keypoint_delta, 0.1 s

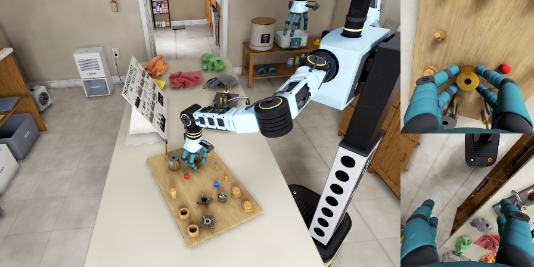R 451 398 1336, 0 100 0, -70 0 -71, 112, tips 19 -66 131, 19 66 131, -19 66 131, -19 -66 131. L -45 733 778, 0 100 0, -67 0 -75, 29, tips 18 22 131, 19 -22 131, -19 -23 131, -19 23 131. Base. Camera 767, -2 61 80, 100 4 0

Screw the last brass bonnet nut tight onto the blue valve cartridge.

R500500500 L500500500506500507493500493t500494500i500506500m500505500r500495500 B500500500
